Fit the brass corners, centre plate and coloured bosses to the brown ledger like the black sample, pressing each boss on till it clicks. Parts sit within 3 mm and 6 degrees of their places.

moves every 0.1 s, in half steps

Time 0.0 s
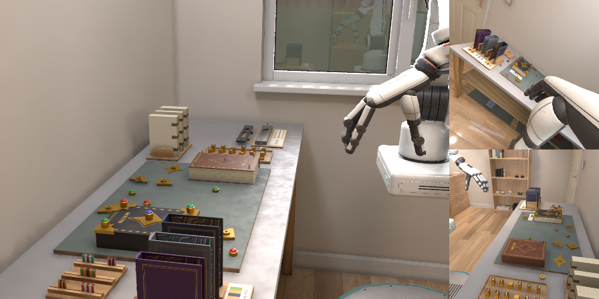C518 R598597547500600501401500514136t521485675i530648677m506649678r482650673l460647646e660500641

R500498502
B501502500
B504509500
B508517500
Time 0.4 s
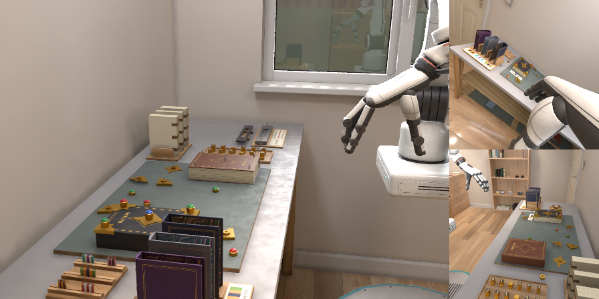C518 R597597545499600501401499514136t521484675i530648677m506649678r482650673l460647646e659500640

B511526500
B515534500
B518541500
B521547500
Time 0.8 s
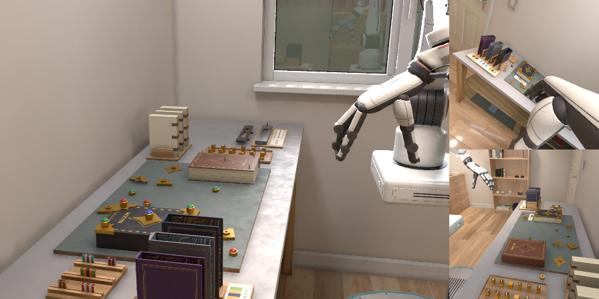C518 R588597530499600501401499514136t521484675i530648677m506649678r482650673l460647646e651500627

B523552499
B525556499
B526559500
B527561500
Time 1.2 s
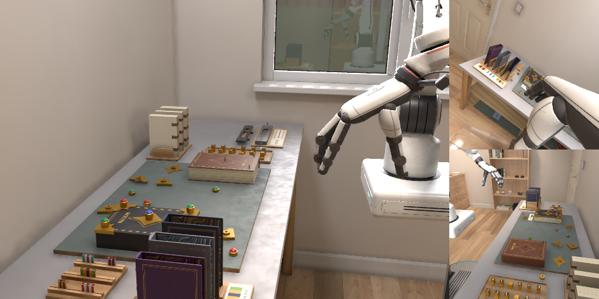C518 R573597507500600501401499514136t521484675i530648677m506649678r482650673l460647646e637500604

B527562500
B527563500
B527561500
B526558499
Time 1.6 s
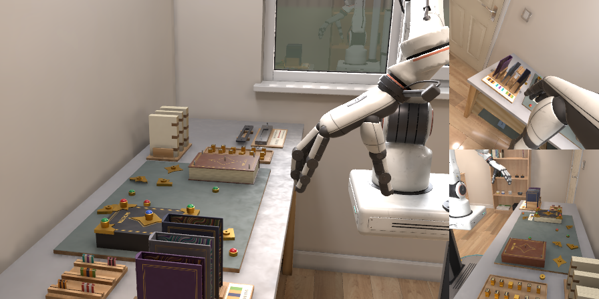C518 R557597481500600501401499514136t521484675i530648677m506649678r482650673l460647646e621500579

B524554499
B521548500
B518542500
B516536500
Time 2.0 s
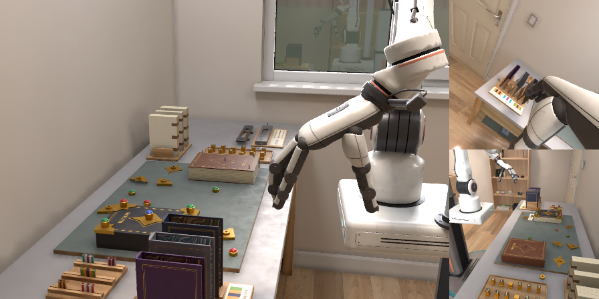C518 R546597463500600501401500514136t521484675i530648677m506649678r482650673l460647646e609500559

B513529500
B509520500
B505512500
hold
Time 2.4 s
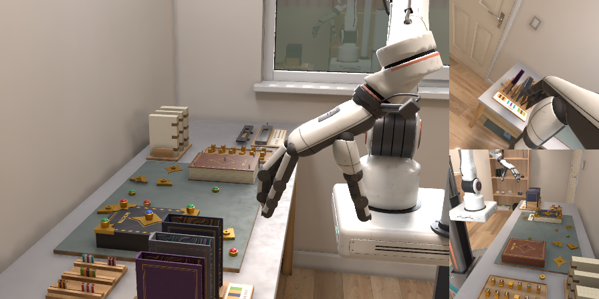C518 R541597455500600501401500514136t521484675i530648677m506649678r482650673l460647646e603500550

hold
hold
hold
hold
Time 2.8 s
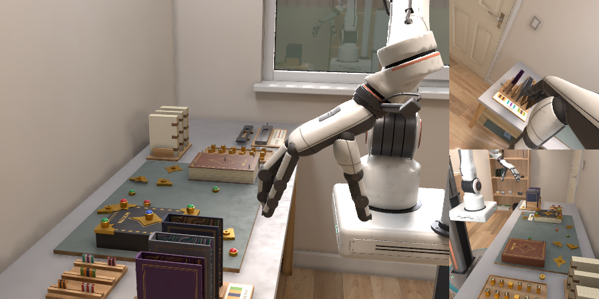C518 R541597456500600501401499514136t521484675i530648677m506649678r482650673l460647646e603500550

hold
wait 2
Ri498500500m500486500r500495501
Ri495500500m500451489r500467498l502482507
Ri493500499m502423457r502419471l506440504
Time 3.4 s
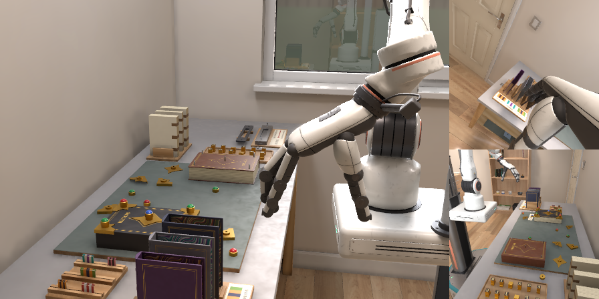C518 R541597455500600501401499514132t521485675i528648677m506628677r482638674l461643648e603500549

Ri494500499m503433436r503418436l510413472
Rm504466448r503450428l508433436
Rr501487452l503471440
Rm500497490r501499483l500498467
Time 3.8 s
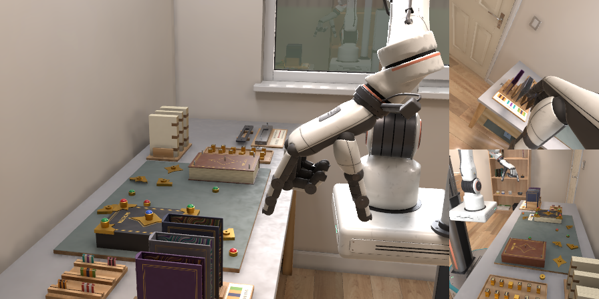C518 R541597455500600501401499514099t521484675i522648676m509562612r486557599l470554595e603500549

Rm500500493r500501496l501500494
Rr500501498l501500497
Rl501501498
Ri500498501r500500499l500501497
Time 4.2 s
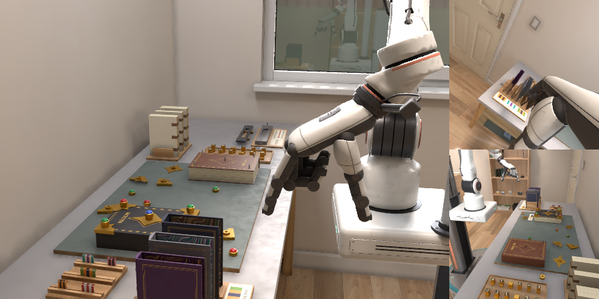C518 R541597455500600501401499514100t521484675i522648676m509562606r486557594l470555586e603500549

R494498516500506502500t500506501i500487502
R486500538500518506500t500511501i500481502
R481500554500526508500t500512501
R477498558500526504500t500513500i500489500
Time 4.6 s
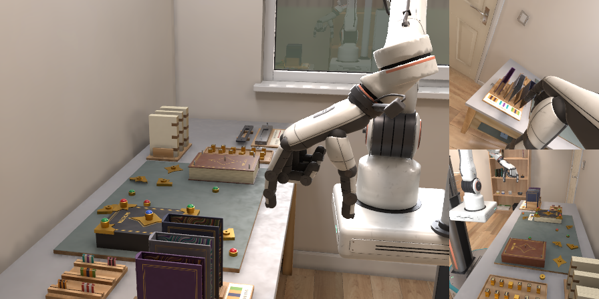C518 R538597464496600501404496527078t522496677i522629678m509562606r486557594l470555585e604500552

R471500566500534500500t500512500i500488500
R465500582502546500500t500512500i500488500
R463500590502552500500t500513500i500488498
R463500588502552500500t500512500i500488490
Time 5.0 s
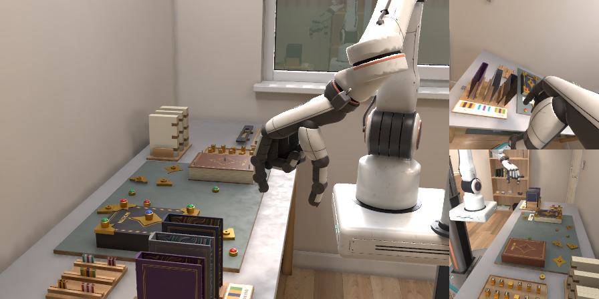C518 R531597481497600501419497558054t522512677i522613677m509562606r486557594l470555585e605500554

R463500588502554500500t500510499i501488483
R465500584504552500500t500509495i502489482
R465500582504552500500t500510487i502490489
R465500582504554500500t501509483i501490495
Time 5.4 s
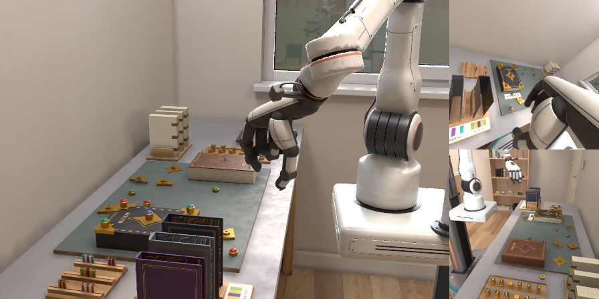C518 R523597499498600502447497585032t522526668i524598657m509562606r486557594l470555585e604500552

R465500584502554500500t500505488
R465502582502552500500t501507490i500495499
R465502582504552500500t501511495i500498500
R463502584504554500500t502510496
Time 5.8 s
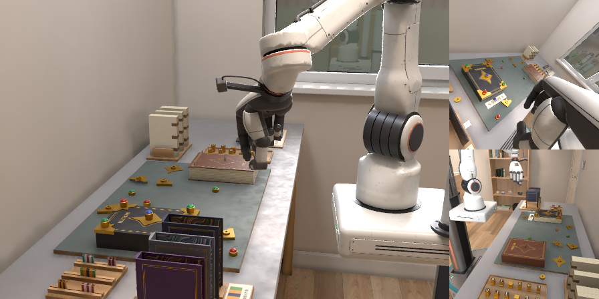C518 R516597517500600503485497599019t523537655i524592656m509562605r486557594l470555585e600500548

R461500588502554500500t500496502
R461500590502552500500t500502498i501493497m500500498r500500498l501501498
R461502592504552500500t500501499i500499500m500500501r500499500l501500500
R461504594504550500500t501505498i501498500m500500501r500500501
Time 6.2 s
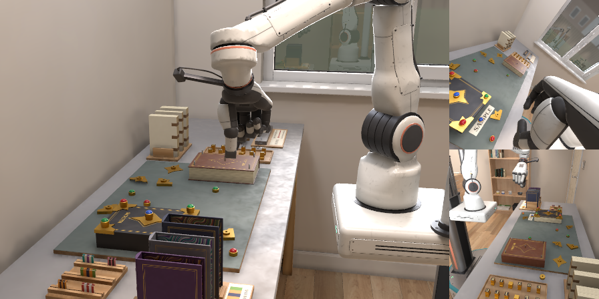C518 R507598536501600503525496597015t524539654i525589656m509562605r486557593l470555584e592501546

R465504584502544500500t501510497i501494498m500500497r500500498l500500498
R471502570502534500500t501503500i500501500m499500500r500500501l500501500
R482502548502522502500t500500501m500500501r500500501
R490502528502512502500i499505502l500500501
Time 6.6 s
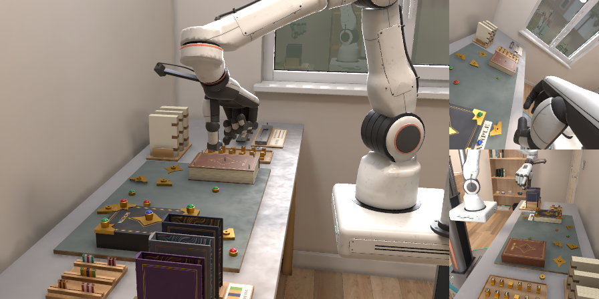C518 R502598549502600503546497589012t524543654i525590656m509562605r486557594l470556584e584503546

R496502512
R500500504
R502498502502500500500
R502498502
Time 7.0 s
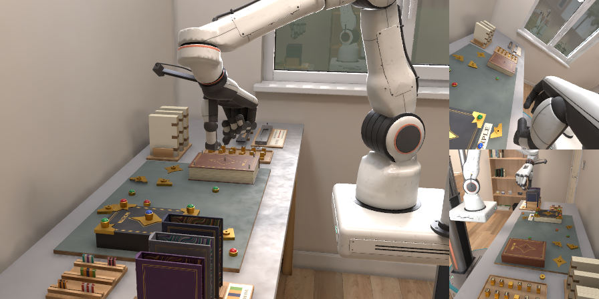C518 R502599550502600504547496588013t524542655i525591657m509562605r486557594l469556584e582503546

hold
hold
hold
R504498502
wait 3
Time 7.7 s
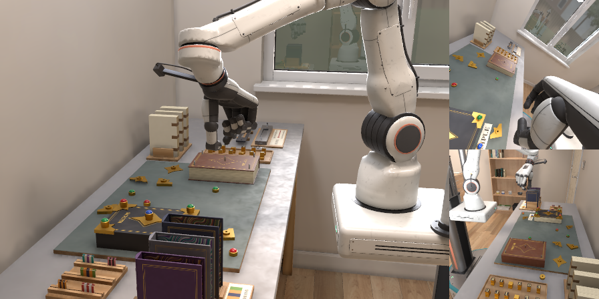C518 R502599550502600504547495588013t524542655i525591657m509562605r486557594l469556584e583503546

R502502502
R502510502e500510500
R502520502e500524500
R502530502e502536500
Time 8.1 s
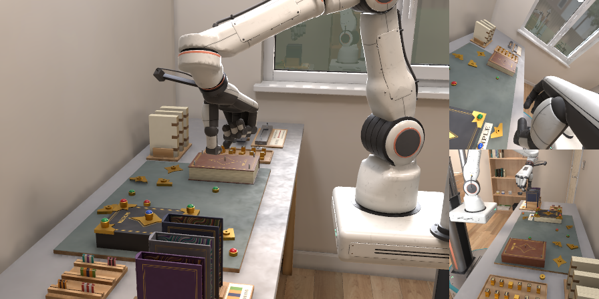C518 R502602550502600504547495588013t524542655i525591657m509562605r486557594l469556584e583505546

R500540502e500542500
R500548502e498544500
R502552502e498542500
R502546502e500540500
